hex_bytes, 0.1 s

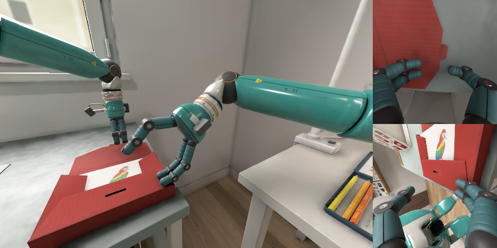R -71 158 216, -71 56 -42, 52 83 22, 81, tips 0 -49 146, 12 48 147, -12 48 147. L -237 221 434, 2 100 -5, -47 5 88, 46, tips 0 32 130, 12 -31 131, -12 -31 131. Base. Head 0 20. Camera 970, 0 34 94, 100 0 0

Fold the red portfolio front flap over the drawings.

8008008008008008003FD8008008008008008008008008007FD8067FF800800800A23800800800800800800800800800800800800800800
